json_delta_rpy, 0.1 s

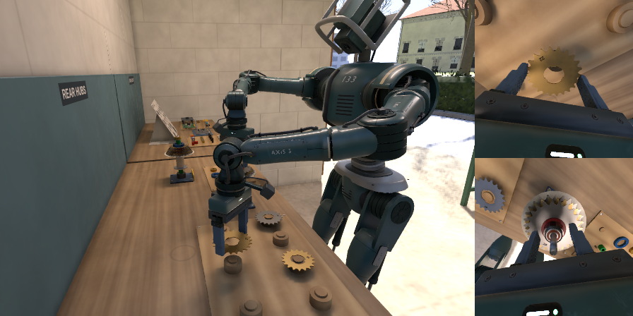R 474 -19 153, 1 1 -100, 70 -71 0, 53. L 569 313 78, 1 1 -100, 71 70 1, 88. Base. Camera 682 866 453, -22 -93 -30, -97 24 -2

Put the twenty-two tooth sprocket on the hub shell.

{"right": {"position": {"x": -0.8, "y": -2.4, "z": 16.9}, "grip": 0.53}, "left": {"position": {"x": -4.7, "y": -17.2, "z": 15.6}, "rotation": {"roll": 0.0, "pitch": 0.2, "yaw": 0.2}, "grip": 0.71}}
